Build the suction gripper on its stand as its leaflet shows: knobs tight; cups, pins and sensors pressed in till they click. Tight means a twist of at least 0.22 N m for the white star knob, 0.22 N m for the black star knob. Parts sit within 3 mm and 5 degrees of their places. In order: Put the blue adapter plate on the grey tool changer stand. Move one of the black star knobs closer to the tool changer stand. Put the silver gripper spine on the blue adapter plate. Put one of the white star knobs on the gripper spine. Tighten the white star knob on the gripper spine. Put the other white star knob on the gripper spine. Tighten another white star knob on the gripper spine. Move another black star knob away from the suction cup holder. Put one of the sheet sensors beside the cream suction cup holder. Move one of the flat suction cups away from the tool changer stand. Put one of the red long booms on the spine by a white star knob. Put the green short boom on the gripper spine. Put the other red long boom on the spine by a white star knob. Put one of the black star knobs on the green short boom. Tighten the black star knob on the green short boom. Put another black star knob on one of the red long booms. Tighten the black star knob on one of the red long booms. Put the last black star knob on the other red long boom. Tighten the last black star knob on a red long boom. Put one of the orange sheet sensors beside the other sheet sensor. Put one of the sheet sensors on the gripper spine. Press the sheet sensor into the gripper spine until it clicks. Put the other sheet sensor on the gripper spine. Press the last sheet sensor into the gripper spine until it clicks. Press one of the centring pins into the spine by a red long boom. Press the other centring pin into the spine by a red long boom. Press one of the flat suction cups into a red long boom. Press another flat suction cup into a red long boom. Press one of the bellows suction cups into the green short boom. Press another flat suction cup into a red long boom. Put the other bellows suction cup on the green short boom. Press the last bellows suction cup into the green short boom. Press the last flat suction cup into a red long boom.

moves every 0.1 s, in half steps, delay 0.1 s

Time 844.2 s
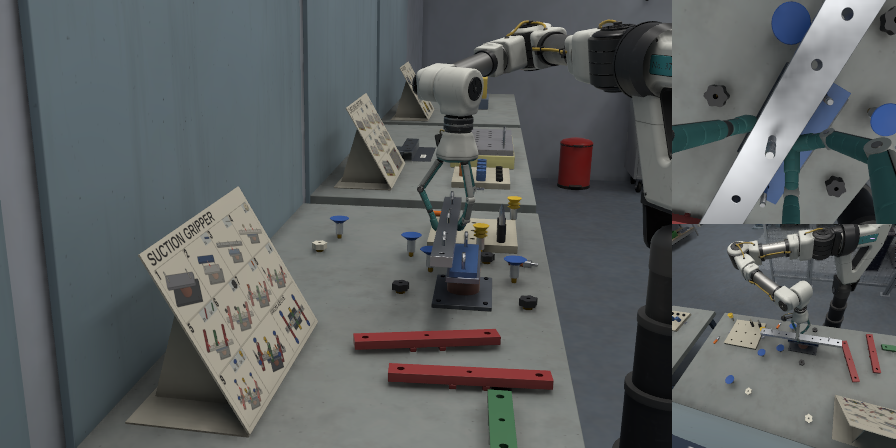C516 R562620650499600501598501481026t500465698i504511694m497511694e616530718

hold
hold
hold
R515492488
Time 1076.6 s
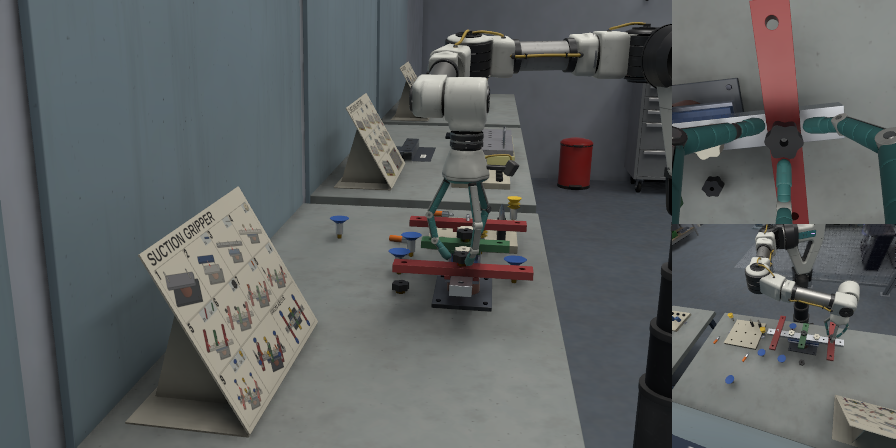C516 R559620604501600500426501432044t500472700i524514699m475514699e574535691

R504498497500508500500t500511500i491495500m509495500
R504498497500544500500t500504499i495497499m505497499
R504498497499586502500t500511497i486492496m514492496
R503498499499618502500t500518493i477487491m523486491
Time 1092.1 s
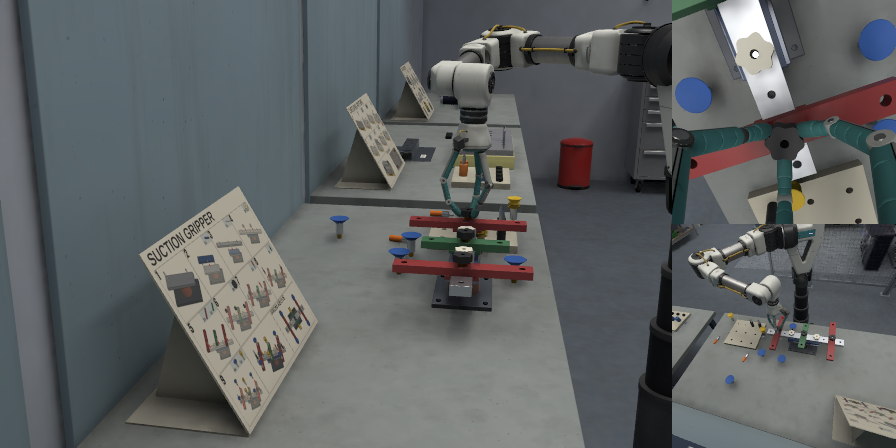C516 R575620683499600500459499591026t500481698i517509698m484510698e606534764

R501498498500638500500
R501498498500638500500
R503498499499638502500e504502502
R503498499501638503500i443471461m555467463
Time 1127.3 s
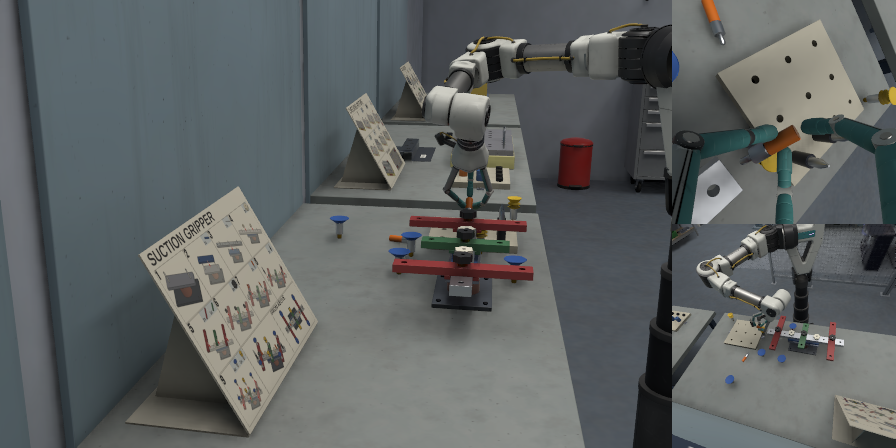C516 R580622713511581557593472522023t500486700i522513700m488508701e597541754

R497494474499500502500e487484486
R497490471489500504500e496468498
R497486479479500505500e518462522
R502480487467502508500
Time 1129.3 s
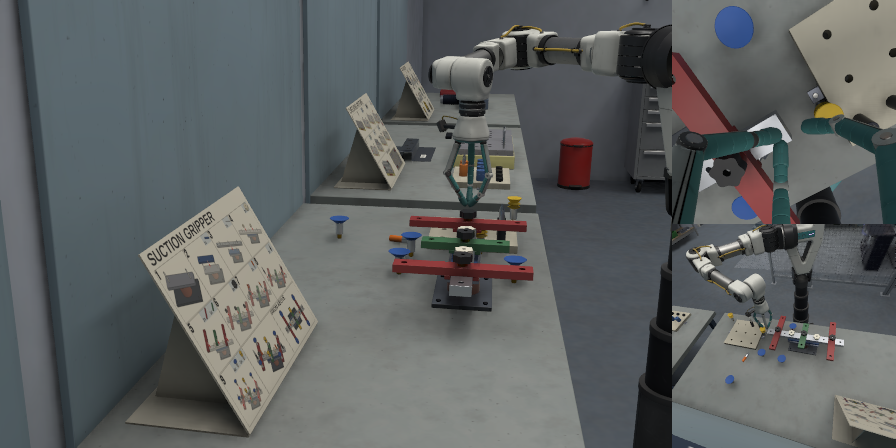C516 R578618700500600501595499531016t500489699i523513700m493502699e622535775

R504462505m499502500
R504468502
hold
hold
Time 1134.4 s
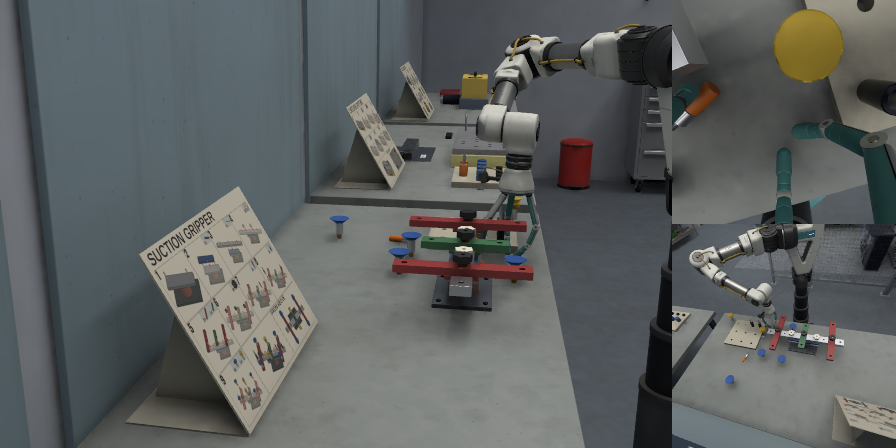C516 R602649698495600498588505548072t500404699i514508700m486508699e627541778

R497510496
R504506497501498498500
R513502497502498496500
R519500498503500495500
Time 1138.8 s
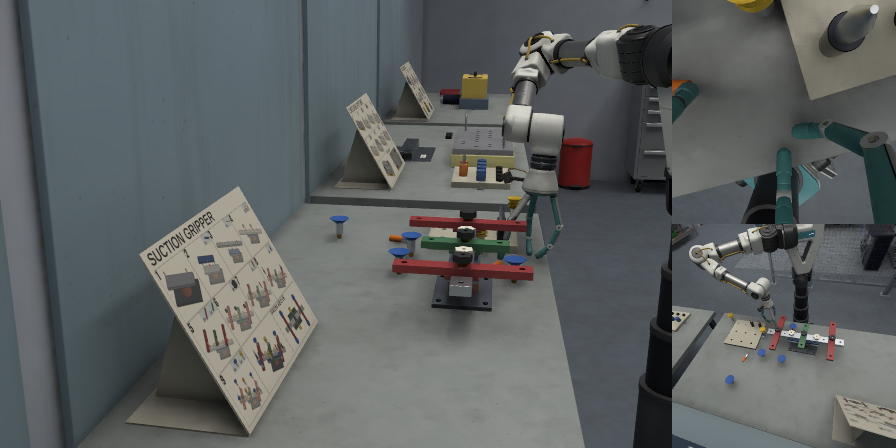C516 R617650702492600496585509551073t500403699i514508700m486508699e638540783

R513498514
hold
hold
hold
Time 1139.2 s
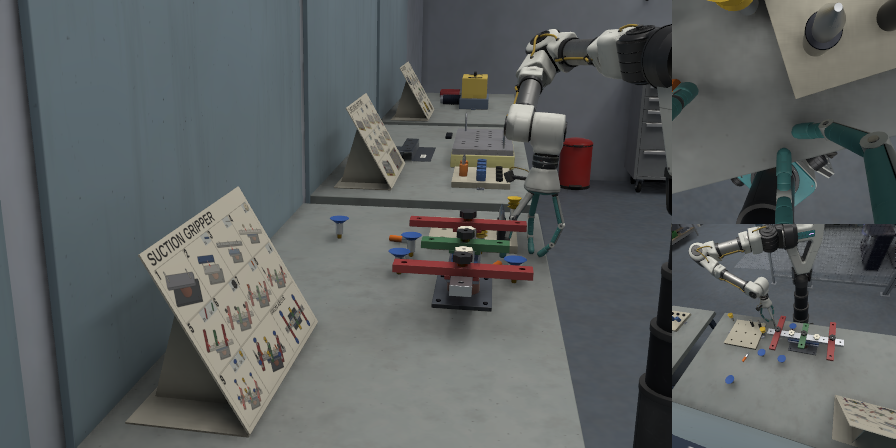C516 R618650704492600496585509551073t500403698i514508700m486508699e642538784

hold
R503486499t500509501i508505500m492505500
R504474497t500514501
R504466497t500515501i507504500m493504500
R504470497t500513500
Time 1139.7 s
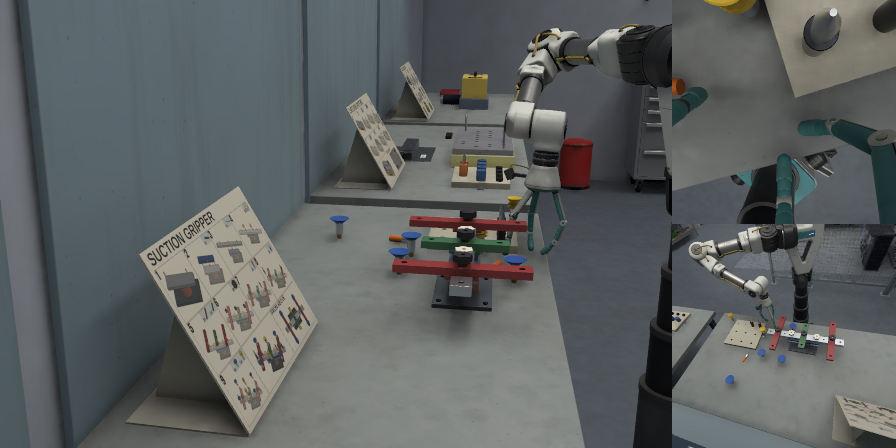C516 R619648704492600496586509551076t500414699i520512700m480512699e644538785

R502478496t500513500
R501488498t500513500
Rt500513500
Rt500513500
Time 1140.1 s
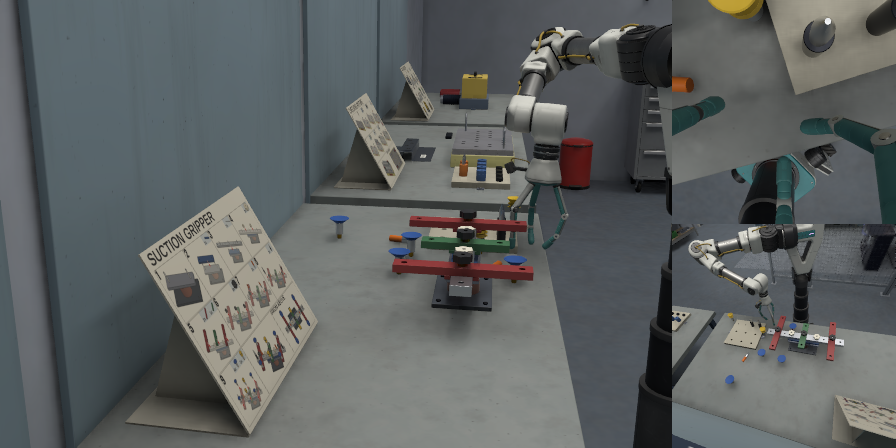C516 R619645704492600496585509551067t500431699i522512700m478513699e646537785

Rt500513500
Rt500513500
Rt500513500
Rt500512500 B501502496
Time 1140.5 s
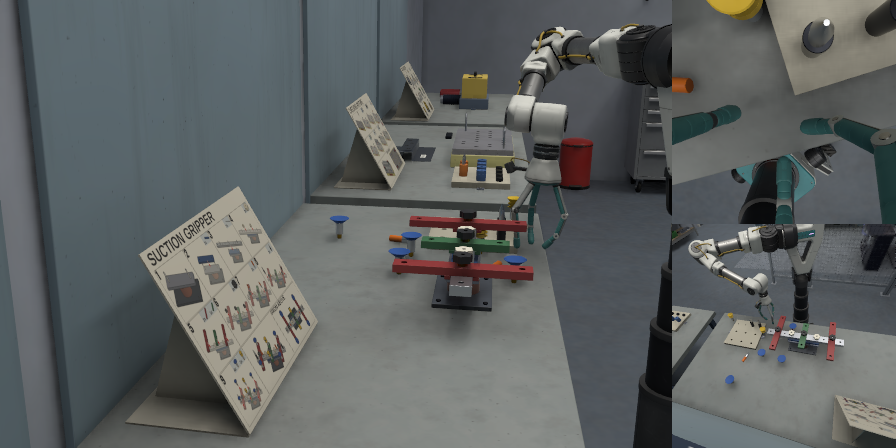C516 R619645704492600496586509551055t500448699i522513700m478513699e646537785

Rt500512500 B503510485
Rt500512500 B506521470
Rt500512500 B509532454
Rt500512500 B511540442
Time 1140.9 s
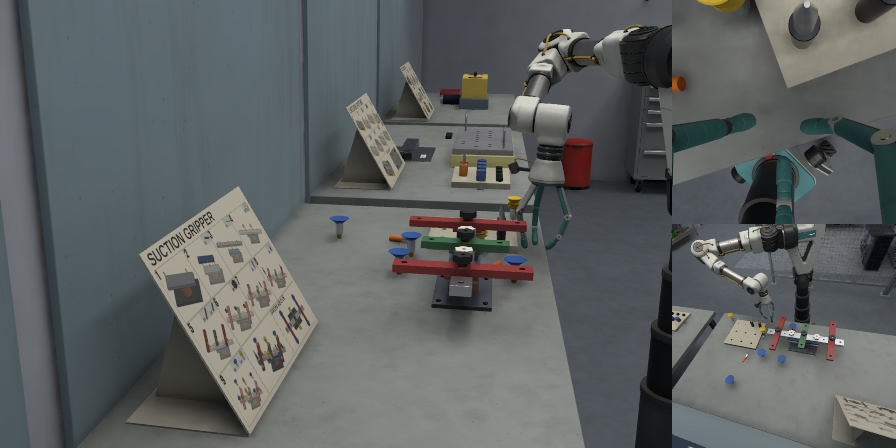C516 R622645704492600496589509545045t500464699i522512700m478513699e652537783

Rt500501500i496498499m504498499 B513545434
Rt500504498i491495497m509494497 B515547429
Rt500503500i501500500m499500500 B516547428
Rt500506499i497498499m503498499 B514544432
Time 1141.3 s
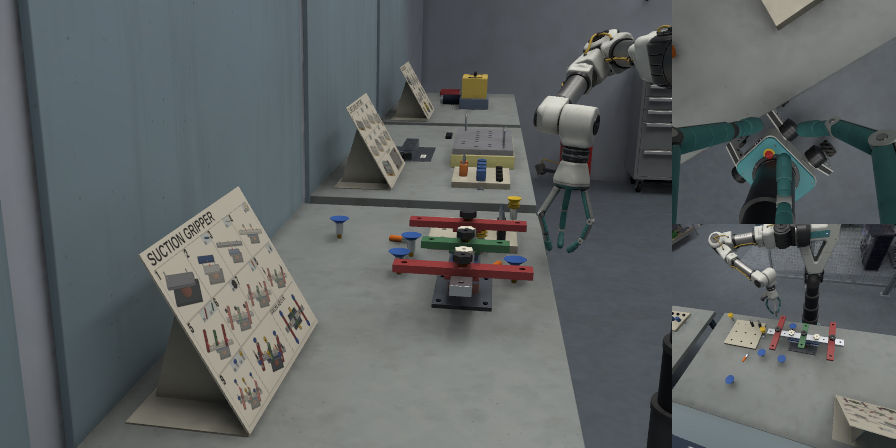C516 R633644694491600498596509528031t500472698i516509698m484509698e675537768

Rt500498502i506503502m494504502 B512539441
Rt500499501i501501501m499501501 B510531453
R502502505500500500500t500500501i504503501m496503501 B507521467
R500502504 B503510483
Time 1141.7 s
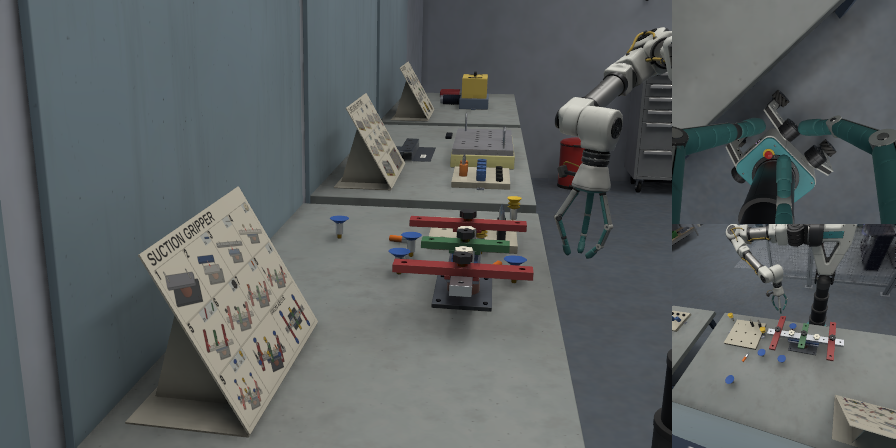C516 R641644685491600500599509512036t500473700i520511700m480512699e698537750

hold
hold
hold
hold
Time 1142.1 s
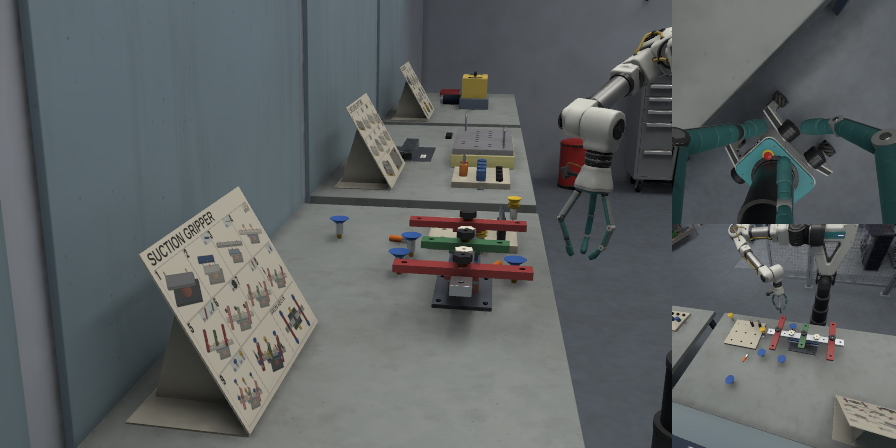C516 R642645687491600499599509510038t500474700i522513700m478513699e702537747

hold
hold
hold
hold
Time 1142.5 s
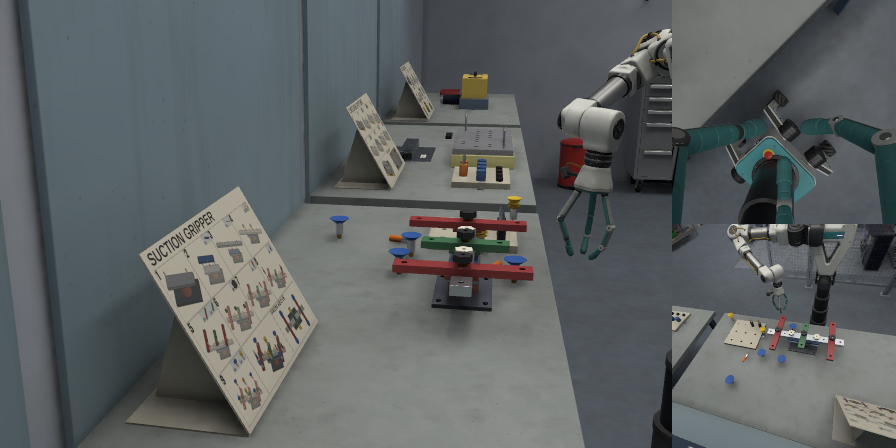C516 R641645686491600499599509510038t500474700i522513700m478513699e701537747

hold
R491496500493512505500
R478496504485526512500
R464494509475544519500
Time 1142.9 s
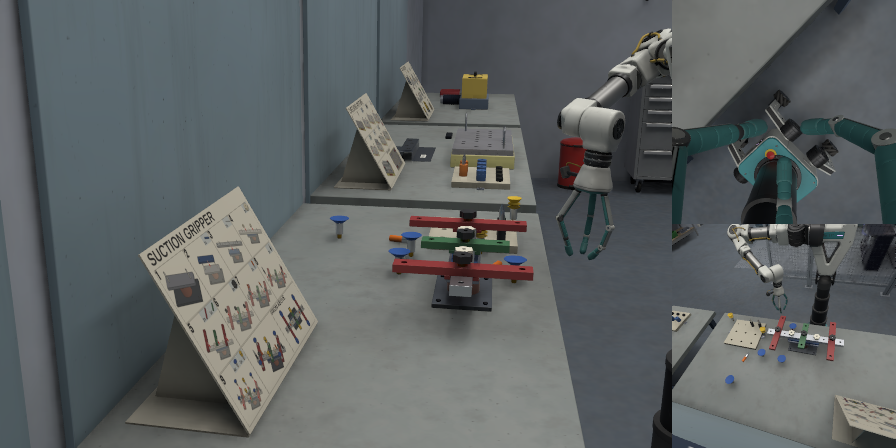C516 R641645686490599498599510507038t500474700i522513699m478513699e701537747

R456494511467554521500
R451494513462560521500
R449496512458560521500
R447498511454560519500
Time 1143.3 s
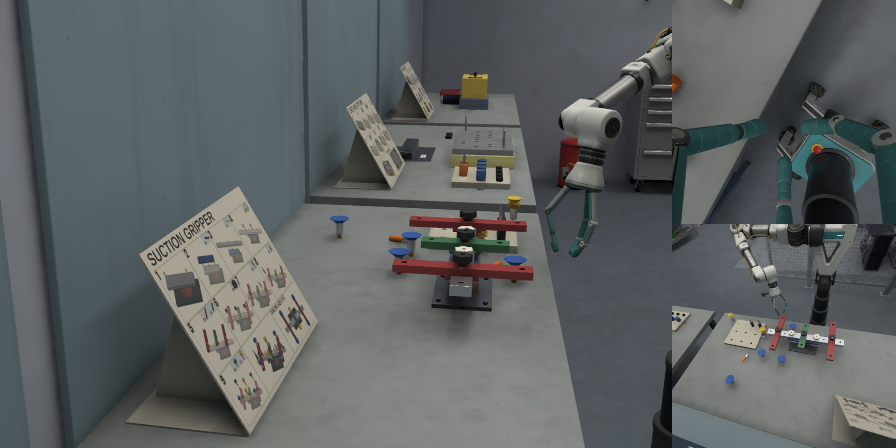C516 R632644687476596485595519474038t500474700i522513699m478513699e712534745

R447500511452558516500e543494486
R446500513448556514500e526500489
R444502512447554511500e519510494
R444504514445554510500
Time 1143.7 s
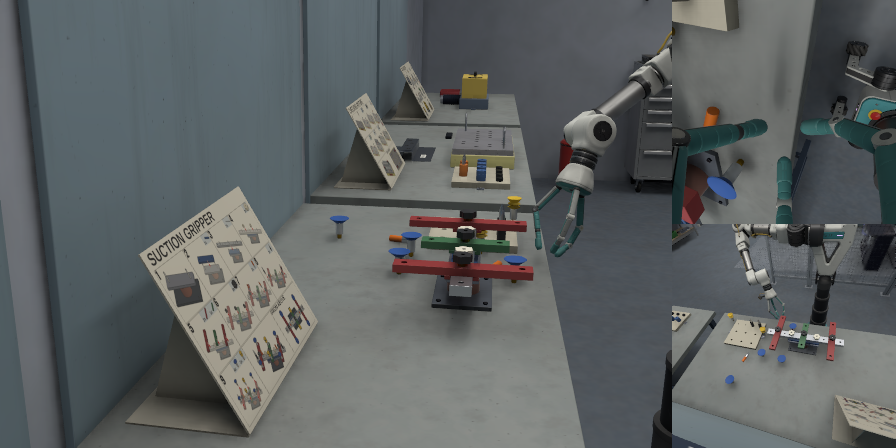C516 R622643688461587469579514440038t500474700i522513699m478513699e718533742

R445506515444552508500
R452508514450544506500
R461508510458536503500e518544491
R467504503464528504500e513538493
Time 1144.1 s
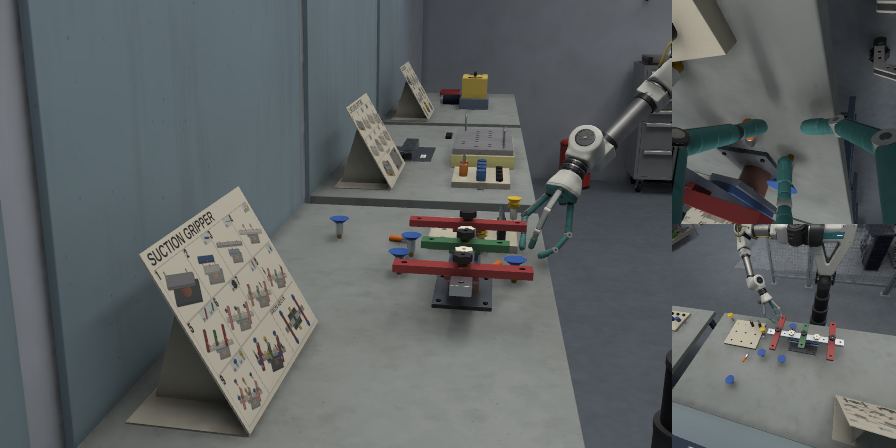C516 R613644690448574457559494419038t500474700i522513699m478513699e719537742

R468500502465524502500e500520500
R471500503468522502500e484510505
R473502504469520500500e472500511
R475506505470520498500e470498511
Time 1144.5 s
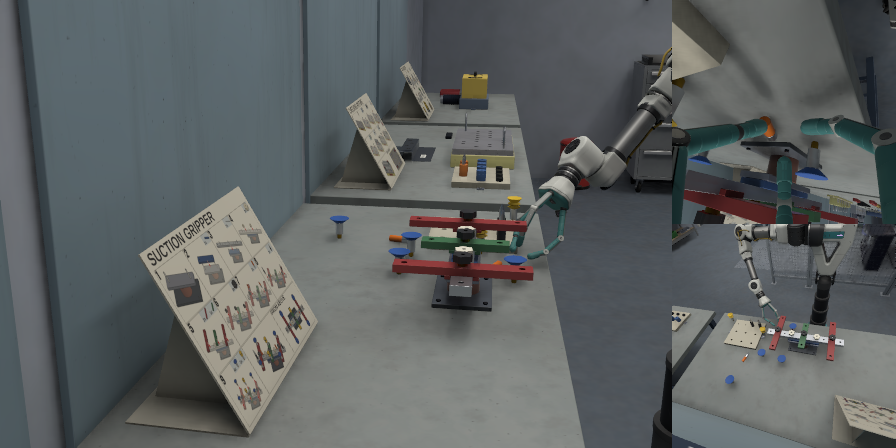C516 R607644690442564450548477415038t500474700i522513699m478513699e718541742

R475508505471520499500e467498512
R475506505471520499500e465502511
R478504504473516500500e466500510
hold
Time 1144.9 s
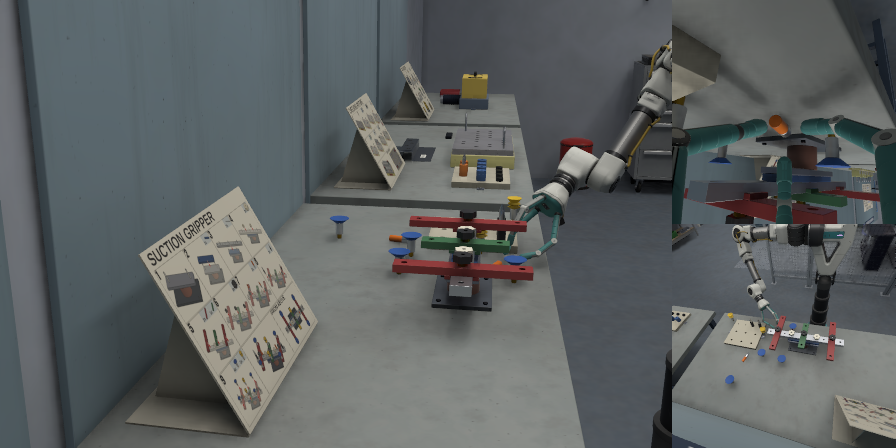C516 R603645691437555446538462416038t500474700i522513699m478513699e713540744

R493500501491506500500
hold
hold
hold
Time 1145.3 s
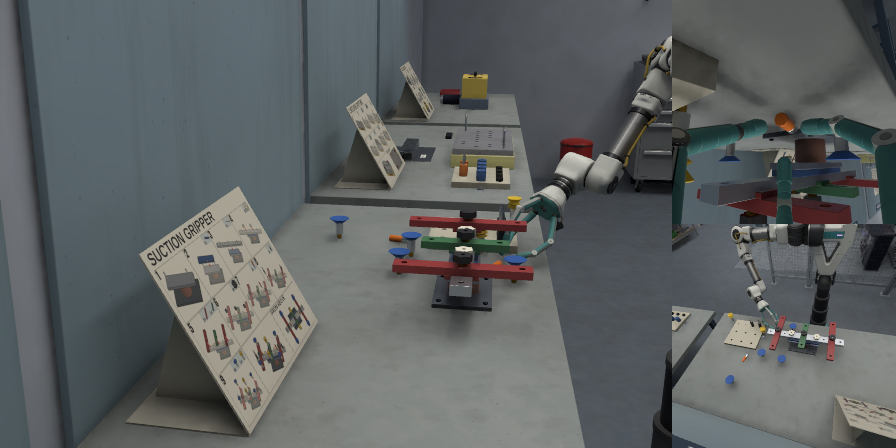C516 R601645691435552445536457417038t500474700i522513699m478513699e710541745

hold
hold
hold
R500498496
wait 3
R488504489
R479510480
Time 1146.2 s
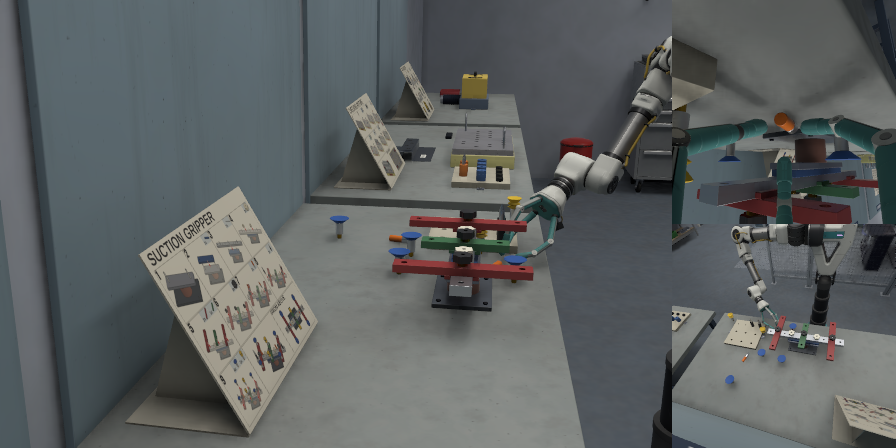C516 R601645691435552445535457417038t500474700i522513699m478513699e710541745

R471516474502500501500
R472516472
R474514476
R478512477
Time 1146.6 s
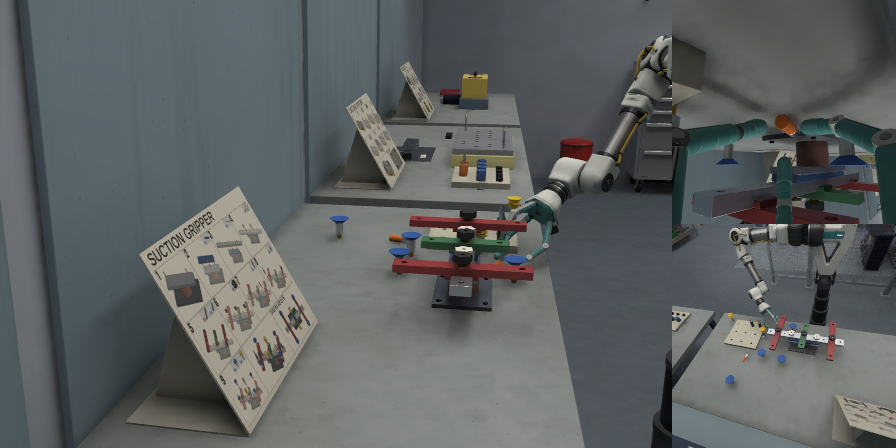C516 R597647688435552445536457417038t500474700i522513699m478513699e703541747

R481512479
R483512480
hold
hold
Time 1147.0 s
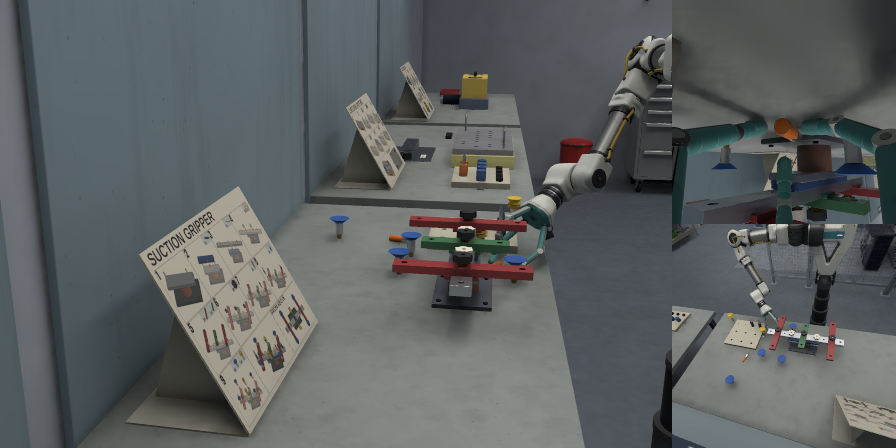C516 R593649686434552445536457417038t500474700i522513699m478513699e696541748

hold
R501500494
hold
Rt500498500
Rt500505500i497498501
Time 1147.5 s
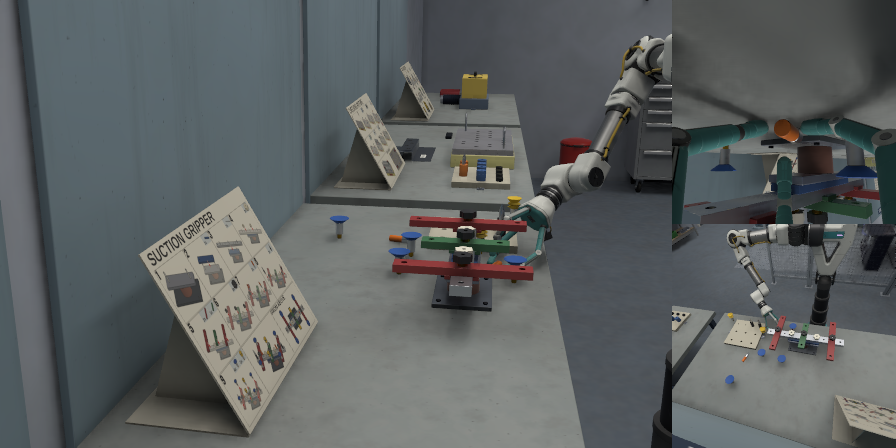C516 R593650685435552445536457417037t500476699i522513699m478513699e695541748

Rt500503501
Ri497498501
Ri497497501
Rt500500501i496497500
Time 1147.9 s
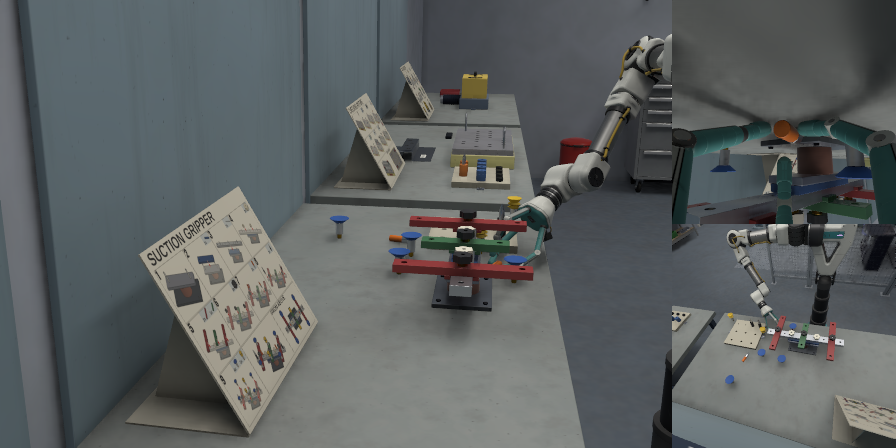C516 R593650685435552445536457417033t500479700i519511701m478513699e695541748

Rt500501501i495497500
Ri494497499
Rt500501500i494497499
Rt500501500i494497499
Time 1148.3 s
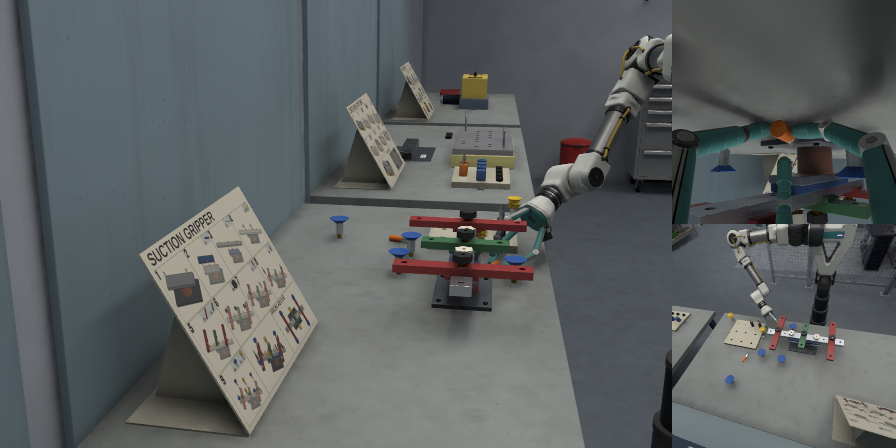C516 R593650685435552445536457417028t500480701i513507700m478513699e695541748

Rt500502501i494496499
Ri494496499
Ri494494498
Ri495493498
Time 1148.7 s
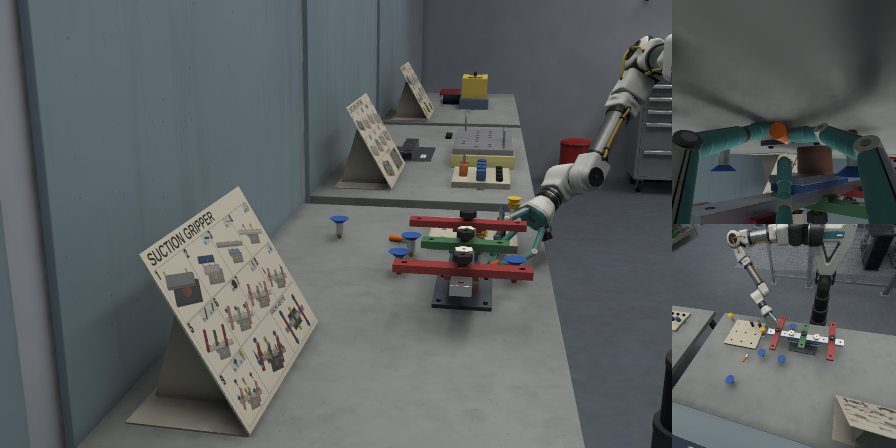C516 R593650685435552445536457417024t500480702i508506700m478513699e695541748

Ri496492497
Ri498491497
R506496501i499492497
R514494507i500493498
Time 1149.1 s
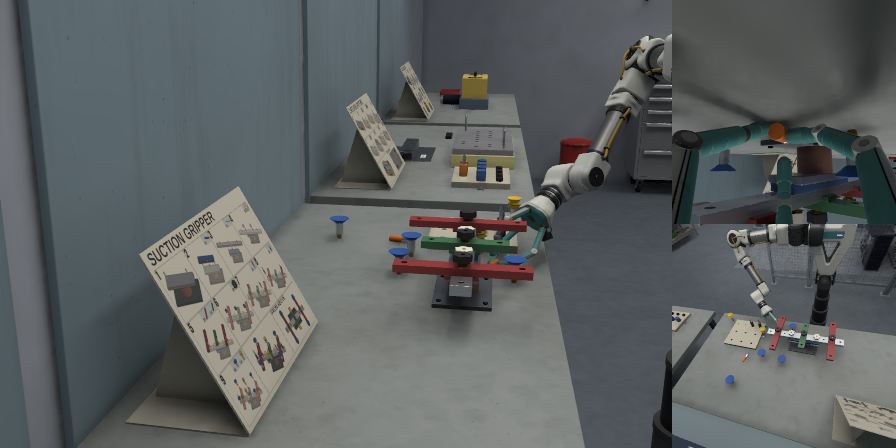C516 R593650685435552445536457417023t500479702i507504699m478513699e695541748

R527494514
R537494516i499495499
R545498521i498496499
R551498524i497497500
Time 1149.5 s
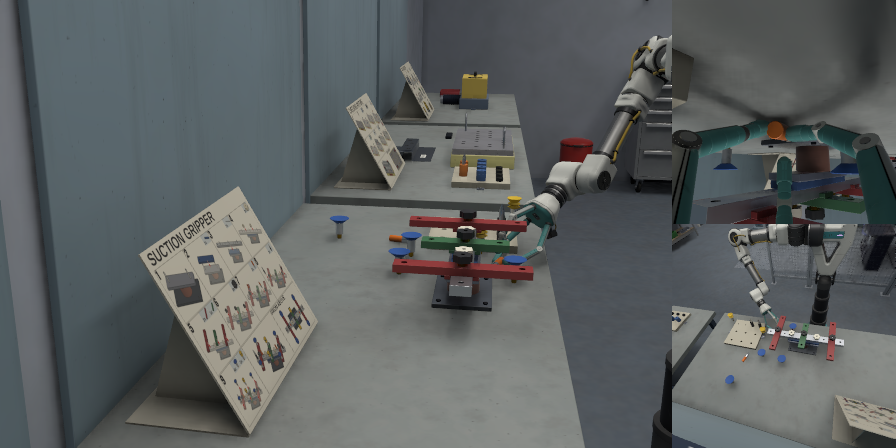C516 R597649688435552445535457417025t500478703i508503699m478513699e700541747

R554498525i496498500
R554498525
R547502522
R538504517
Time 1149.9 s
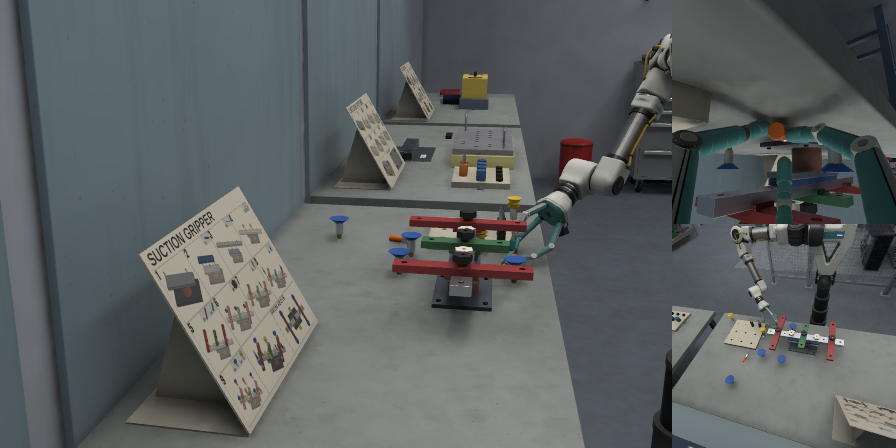C516 R606649693435552446535458417024t500478703i507505700m478513699e709540745

R524504510
R513502505
hold
hold
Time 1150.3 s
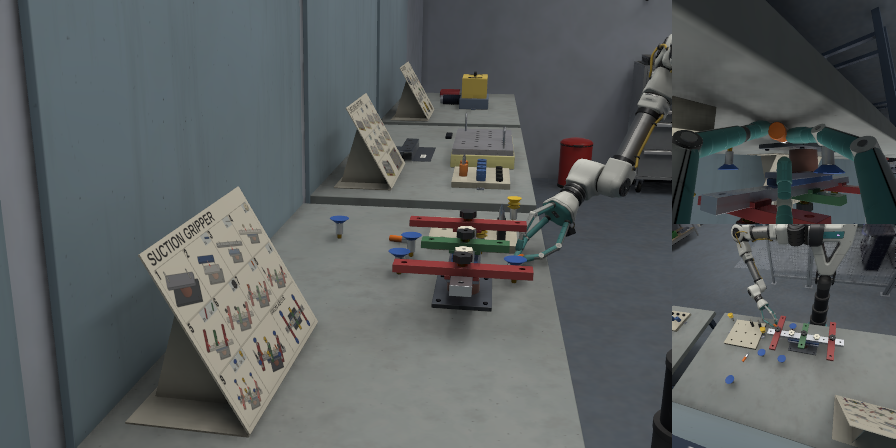C516 R610650695435552445536458417024t500479703i507505700m478513699e712538745

hold
R501498498t500501500i501500500
Rt500499500i500499500
Ri501500500m499501500
Rt500498500i501500500m498501500
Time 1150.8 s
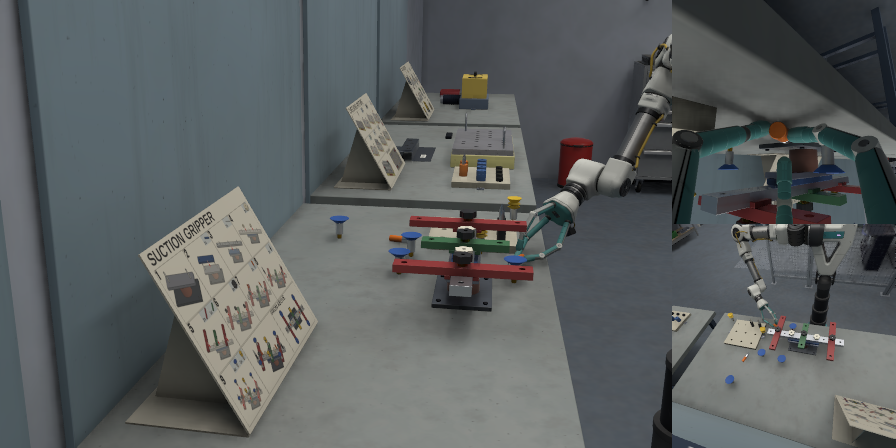C516 R610650695435552445536457417025t500479703i508506701m478513699e712538745

Rt500497500i502501500m497502500
Rt500496500i502501500m497502500
R499498497t500492498i509504499m494503500
Rt500495498i511505499m497501500
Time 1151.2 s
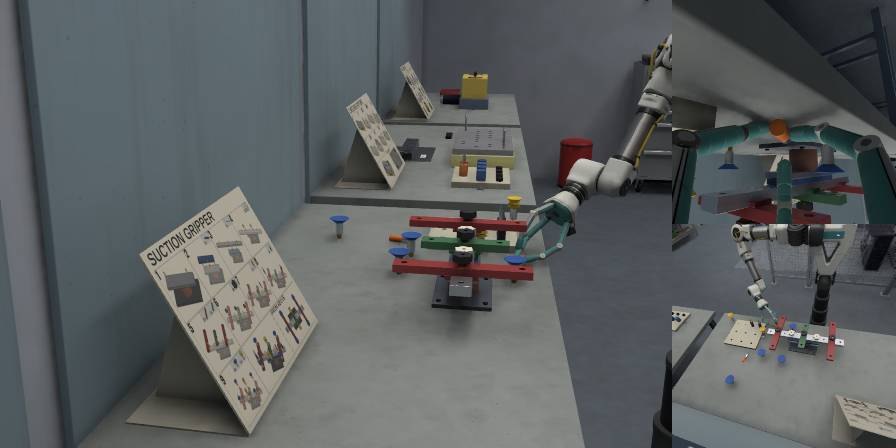C516 R610649695435552445536457417030t500477702i510507701m475515699e712538745

Rt500497497i509504499m499500500
Rt500500498m502498500
R501484498t500502499i501500500m503498500
R502456496t500503500m504498500
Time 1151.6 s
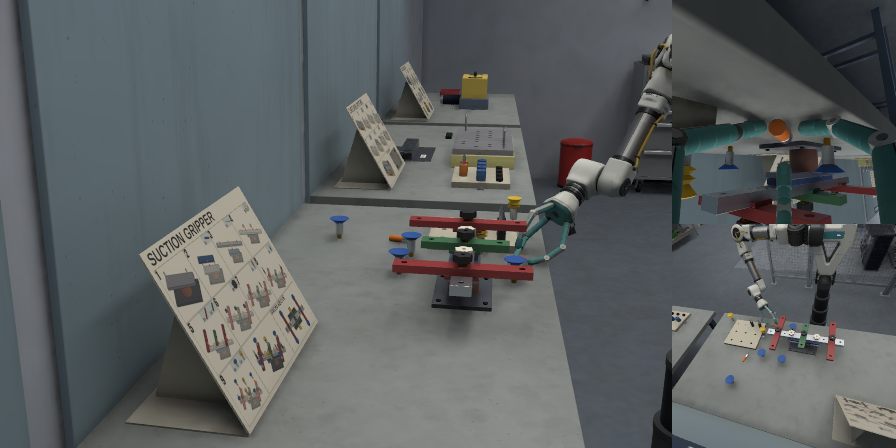C516 R610649695435552445536457417041t500474699i520512700m473515699e712538745

R502422496t500503501m504498500
R502392496m504498500
R499380497509496500500m504498500
R497386496522488500500m503498500
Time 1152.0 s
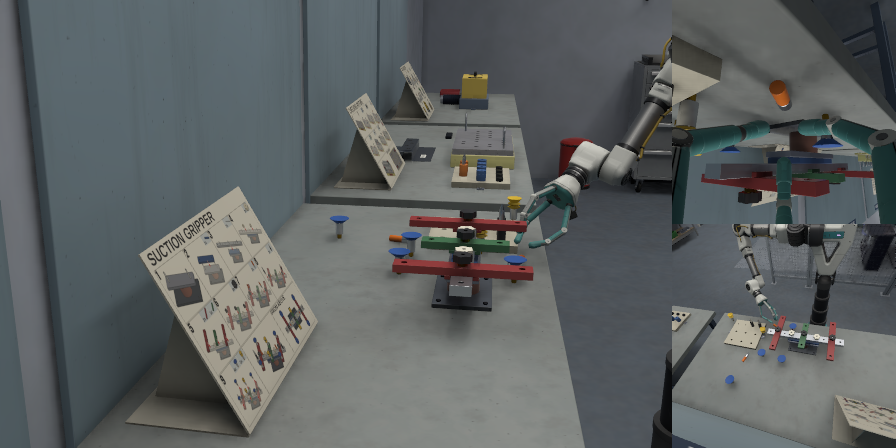C516 R610637695434553446535458417035t500477699i520511700m478513699e718533742

R494408495537480498500
R492434494547472497500
R491454495552466495500
R489468495555464494500
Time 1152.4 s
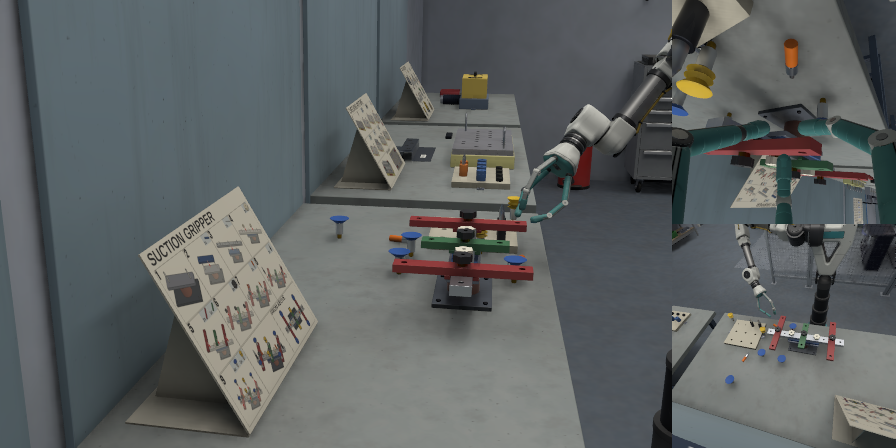C516 R610623695441564451544475414033t500477699i520511700m480511699e721519740

R489476495555460494500e419412504
R488480492552458491500e408414500
R490484493550456490500e400414494
R489488495549456487500e382408485
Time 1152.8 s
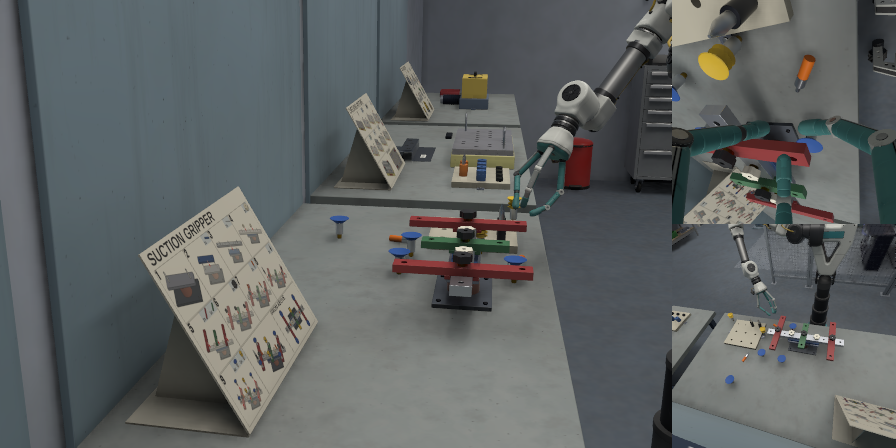C516 R609620695454580462562499422033t500477699i520511700m480511699e708503740

R488490492548454486500e368402473
R487490491544452484500e357402459
R488494489540450482500e355410446
R488496489539450480500e357424436
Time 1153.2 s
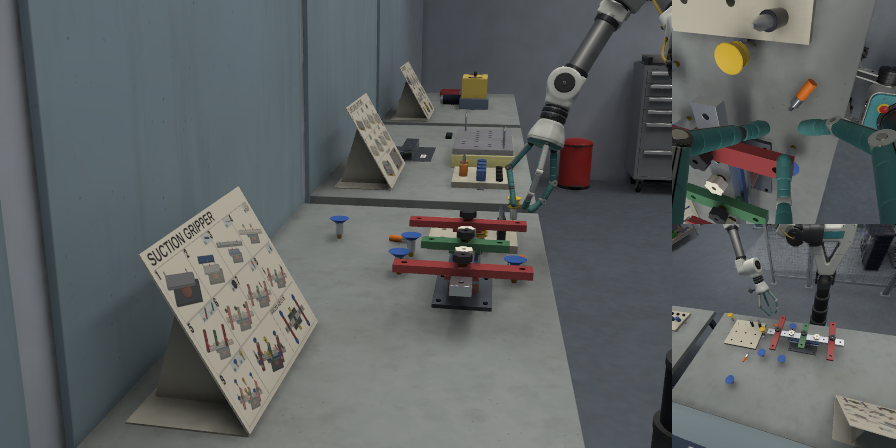C516 R609620696469592476581512442033t500477699i520511700m480511699e686485736

R490500488538448479500
R490506488534448477500e379466443
R492518489531448475500e388494459
R491536491529450474500e392522474
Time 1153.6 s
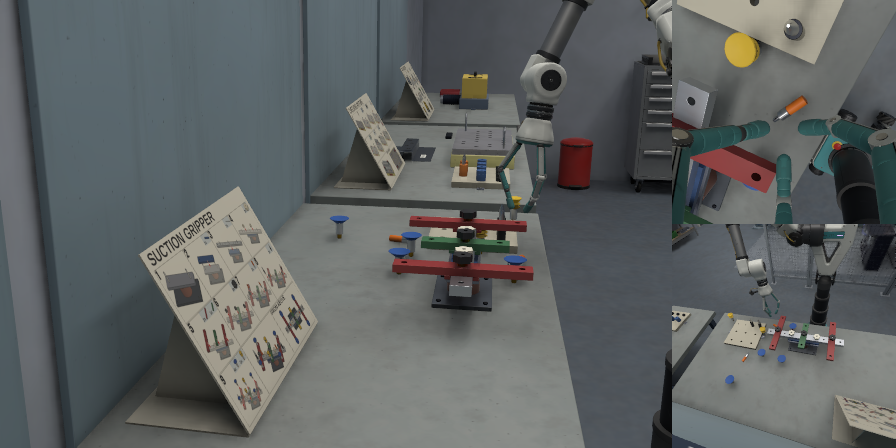C516 R608621695487599490595510472033t500477699i520511700m480511699e661472723

R494560495522460480500e399552496
R496584495514476487500e418580524
R499590497e442592540
R504580497e465588543
